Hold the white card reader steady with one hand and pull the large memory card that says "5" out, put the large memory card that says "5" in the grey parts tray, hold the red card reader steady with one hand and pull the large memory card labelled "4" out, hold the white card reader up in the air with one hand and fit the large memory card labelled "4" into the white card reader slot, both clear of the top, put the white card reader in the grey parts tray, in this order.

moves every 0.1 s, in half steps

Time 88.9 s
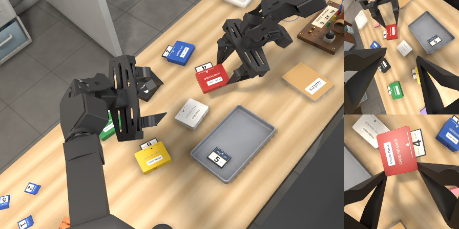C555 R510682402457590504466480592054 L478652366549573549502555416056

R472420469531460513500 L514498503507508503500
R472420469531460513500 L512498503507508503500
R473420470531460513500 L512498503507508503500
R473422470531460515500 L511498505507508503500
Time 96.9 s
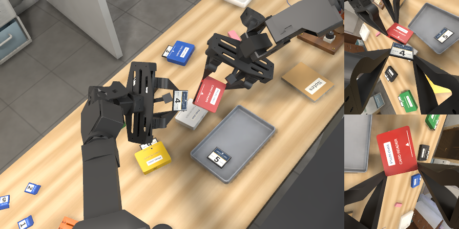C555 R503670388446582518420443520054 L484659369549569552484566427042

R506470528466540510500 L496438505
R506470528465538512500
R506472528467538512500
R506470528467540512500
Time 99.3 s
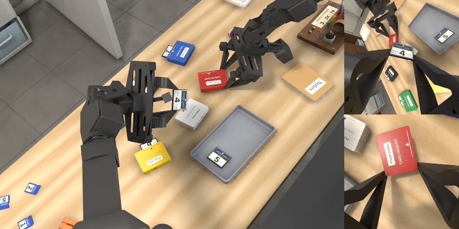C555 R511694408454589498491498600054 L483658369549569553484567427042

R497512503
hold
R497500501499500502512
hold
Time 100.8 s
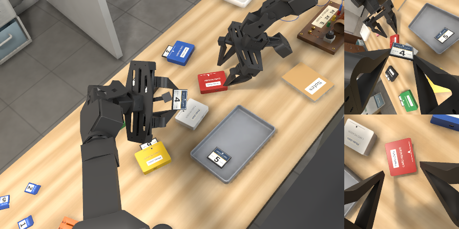C555 R509688407453588495487499599066 L483658369549569553484567427042

R468458478494468510500
R465468475494462510500
R462476472491458511500
R463484470492456510500
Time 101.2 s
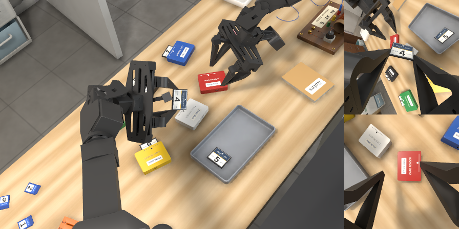C555 R506685403453586483466500594066 L483658369549569553484567427042

R462484467491456511500
R461482469491456511500
R463482470491454511500
R463482470491454511500
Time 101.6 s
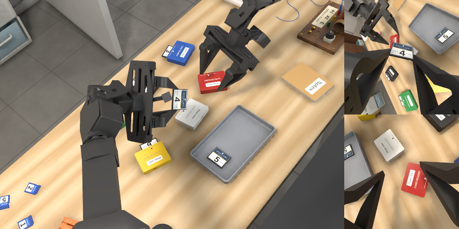C555 R501684398455583468443502582066 L483658369549569553484567427042

R462482472491454511500
R464482472491458511500
R468482478494464510500
R474482483494472509500
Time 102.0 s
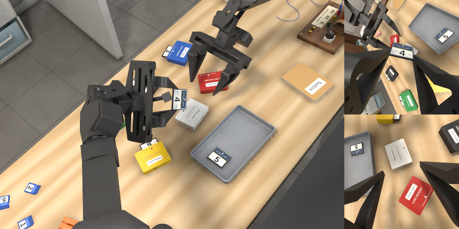C555 R498684394461580455427502568066 L483658369549569553484567427042

R479482489495480507500
hold
R488484497
hold
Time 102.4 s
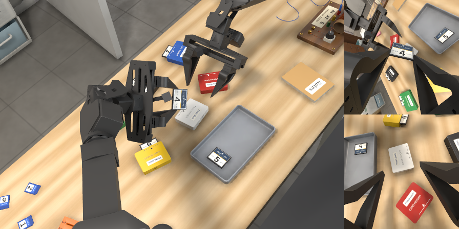C555 R496684392465579450420502559066 L483658369549569553484567427042

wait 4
R488492497500500504500
R487500495503500503500
R484512491504498502500
R481520488504498500500
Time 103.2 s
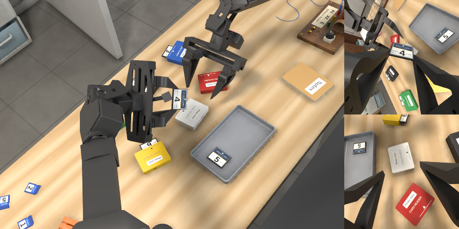C555 R496686391466579450419502559066 L483658369549569553484567427042

R480526485505498498500
R480528485507498499500
R481524488
R483520489506500502500
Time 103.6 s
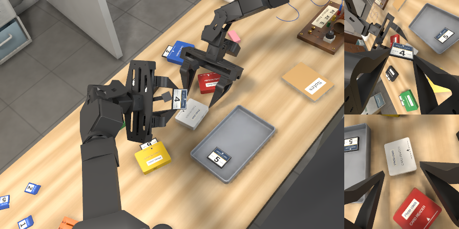C555 R494692389469582452419503558066 L483658369549569553484567427042

R483512493
R485504494503502503500
R486496497503500503500
R487490499503500503460
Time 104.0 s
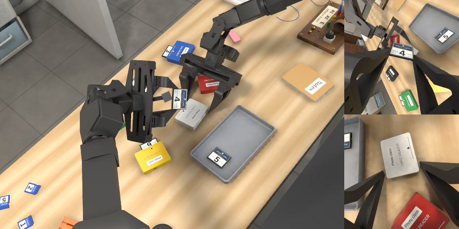C555 R494696388469583453419503559066 L483658369549569553484567427042

R487486499500500504460
R487484499500500504460
R490484498500500504490
R490484498500500504490
R490484498500500504490
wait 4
R486454498501500509500 L499446502
R484428498502500512500 L497444501510498502500
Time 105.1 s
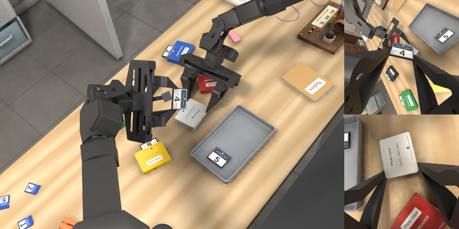C555 R493696389469583454419503558054 L483657369549569553484567427042

R484406498502498512500 L496442500508498501500
R484388496505496515500 L494440500508496501500
R485376494508490518500 L492438499508496501500
R488376493512486522500 L490434498508496501500
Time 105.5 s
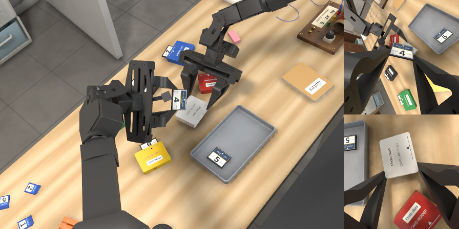C555 R494691388470584455418502557054 L483657369549570552486566426042

R489382489519480527500 L490434498506494500500
R487390488526474532500 L490434498506494500500
R489398485529472534500 L490434498506494500500
R490406483531470534500 L490434498506496500500
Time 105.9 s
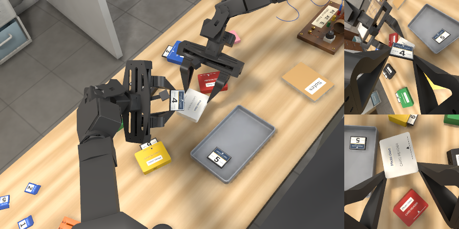C555 R494683387468586460412488546054 L482657368548571551488563423042

R490408481531470534500 L491436496506496500500
R492408482531468536500 L491436496506494500500
R492406482532468537500 L491436496506494500500
R494406483532468537500 L491436496506494500500
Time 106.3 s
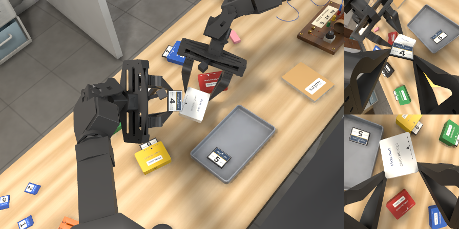C555 R494678385463587468408471527054 L481656367547572550491561421042

R494406483533468535500 L491438494506496502500
R494406483531468534500 L491438494506496502500
R494408483531468536500 L491438496506494502500
R494408483531468536500 L491438496506494500500
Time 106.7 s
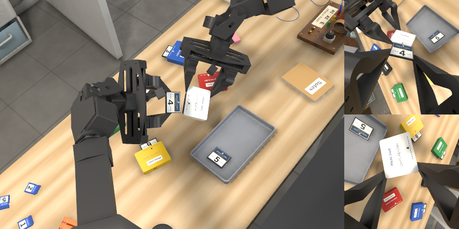C555 R494672382457587476410456504054 L480655366546574549493558419042

R494408483531468536500 L494438498506496500500
R497408481531468536500 L500444500506496500500
R496412483529470534500 L503466503504498500500
R498416484526474532500 L507488505502498501500
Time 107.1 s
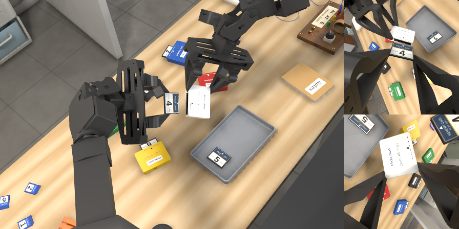C555 R494668380450585481417447484054 L479655365546575548496556417042

R496422488519480527500 L512496507502498501500
R497428490514484523500 L516502509501498498500
R499434493 L516502509
L512502507
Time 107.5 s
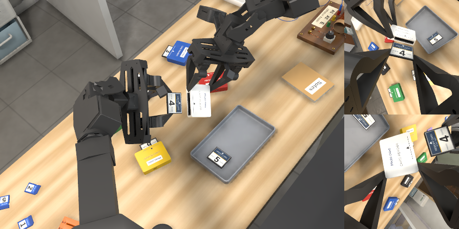C555 R494664378445582484424443468054 L481656366546575548497555417042

hold
L507492505
hold
hold
hold
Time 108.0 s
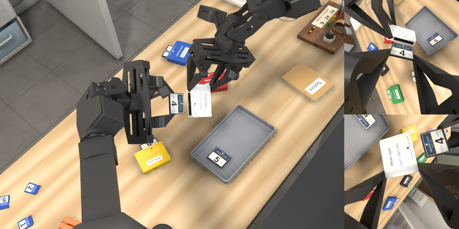C555 R494664378445582485425443467054 L482657366546575548497555417042

L503490503
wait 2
L505494504
L509498506502498501500
L512502507
L515506506
L513504505
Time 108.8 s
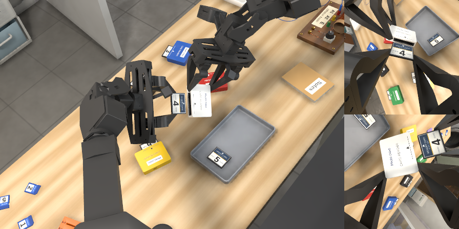C555 R494664378445582485425443467054 L483658367546575548497555417042

L511502505
hold
hold
hold
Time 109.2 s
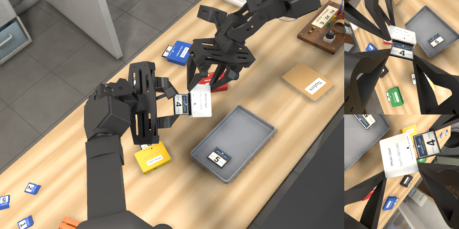C555 R494664378445582485425443467054 L484659367545575548497555416042

L503492503
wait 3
L505490504
L506490507
L507488509
L509488510504500500500
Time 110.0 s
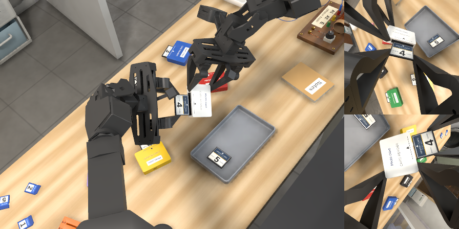C555 R494664378445582485425443467054 L484660367546575547497554416042

R495446496 L513488512
R493448495497500512500 L519492512504502500500
R491444494497502512500 L521496511
R490438492495502513500 L526498511503502499500
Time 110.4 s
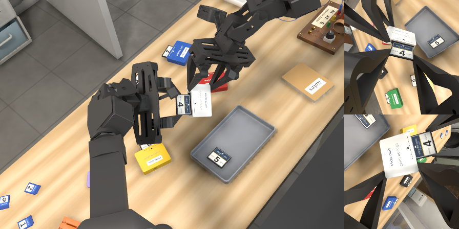C555 R494664379445582485425443466054 L485660367545575548497555416042

R489434489494504515500 L530502510501504498500
R488428487491504516500 L533504509
L534504507
R488426482 L535506505
hold
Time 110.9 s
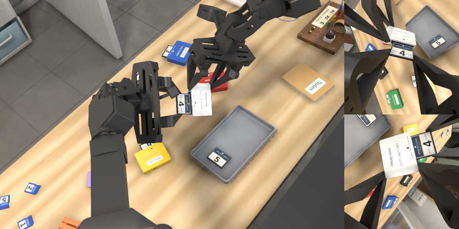C555 R494664379445582485425444466054 L485660368545575548497555416042

hold
R491444490495502513500 L513472501504502500500
R493458495498500510500 L494442498510502502500
R495460496499500508500 L487434495512500503500
R494462498 L483430493513500501500
L483428495514498502500
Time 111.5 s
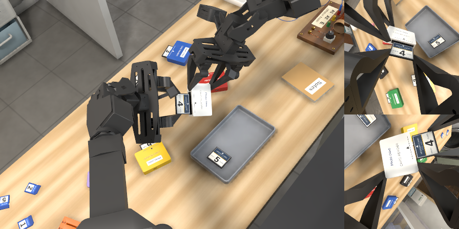C555 R495664379445582485425444466054 L485660368545575548497555416042

L485434494
hold
L494444498
hold
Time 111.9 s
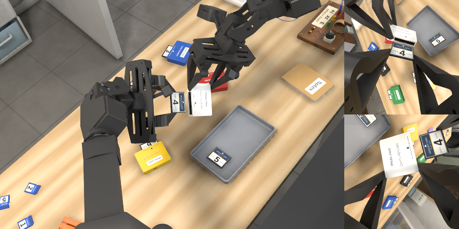C555 R495664379445582485425444466054 L482657367545575549498556417042

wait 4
L504456502
L510466502
L514484503508500501500
L516496504504500500500
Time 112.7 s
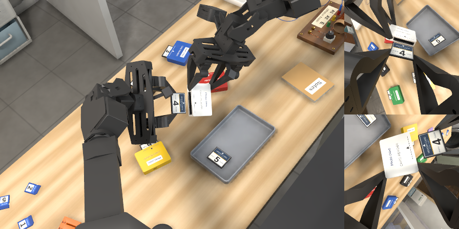C555 R495664379445582485425444466054 L483658367545575549498556417042

L515496506
L510496506
L509496506
hold
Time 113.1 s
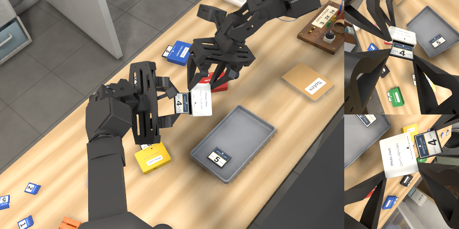C555 R495664379445582485425444466054 L484659367545574550498557418042

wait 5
L505490504
L506490507504500500500
L507490509
R494462498 L509490510
